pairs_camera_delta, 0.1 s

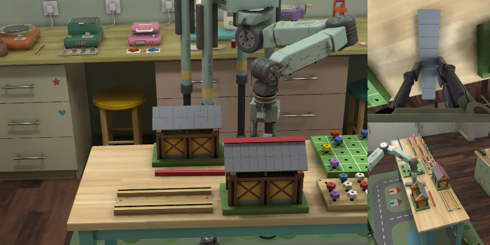R 249 71 1748, 3 91 41, -95 -9 29, 36. Base. Camera 831, -3 -91 -41

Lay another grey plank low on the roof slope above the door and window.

position x=-1 y=-33 z=-15 rotation rx=-0.1 ry=+0.0 rz=+0.0 grip=-14 | base forward=+0 left=+0 turn_left=+0.0
